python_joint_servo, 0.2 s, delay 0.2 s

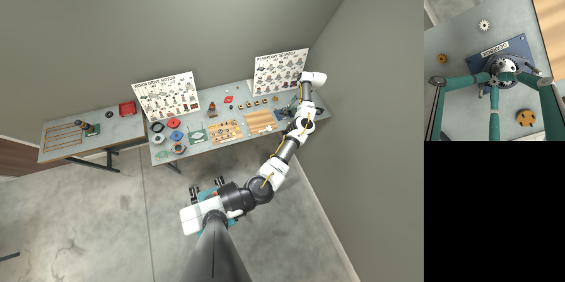R joints 87 65 -82 32 88 -89 -66, 483 -807 68, 0 3 -100, 83 55 2, 16, tips 0 -15 199, 12 6 200, -12 7 199. Torso joints 311. Base. Camera 88 -31 1009, 34 -11 -93, -33 -94 -1
arm.servo_j([1.515, 1.128, -1.429, 0.564, 1.543, -1.554, -1.156])
arm.gripper.move(0.016)
arm.move_thumb(0.000, -0.015, 0.199)
arm.move_index(0.012, 0.006, 0.200)
arm.move_middle(-0.012, 0.007, 0.199)
torso.move(0.311)
base.move(0.000, 0.000, 0.000)

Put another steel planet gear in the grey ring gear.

arm.servo_j([1.500, 1.100, -1.438, 0.510, 1.554, -1.533, -1.184])
arm.gripper.move(0.001)
arm.move_thumb(0.000, -0.012, 0.198)
arm.move_index(0.006, 0.003, 0.198)
arm.move_middle(-0.008, 0.004, 0.198)
torso.move(0.313)
